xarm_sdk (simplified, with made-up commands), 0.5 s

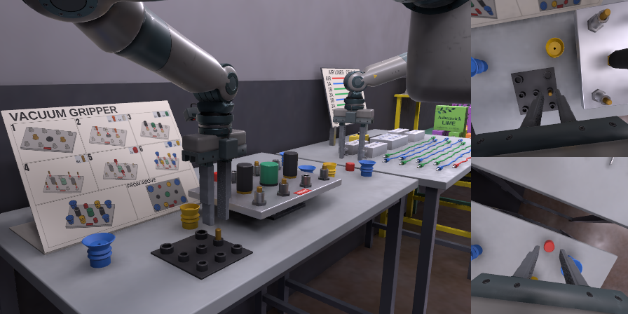R 490 -472 55, 0 0 -100, -98 -21 0, 52. L 402 287 64, 0 0 -100, 0 -100 0, 30. Base. Camera -118 797 340, 66 -72 -21, -74 -68 0
right.set_servo_cartesian([490.2, -472.1, 54.6, 179.8, 0.1, -77.6])
right.set_gripper_position(346)
left.set_servo_cartesian([402.3, 286.7, 63.8, -179.8, 0.0, 0.1])
left.set_gripper_position(200)
base.move(0.0, 0.0, 0.0)

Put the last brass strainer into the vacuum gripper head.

right.set_servo_cartesian([490.1, -472.0, 54.7, 179.8, 0.1, -77.6])
left.set_servo_cartesian([403.4, 285.2, 57.7, -179.7, 0.1, 0.1])
base.move(0.0, 0.1, 0.0)
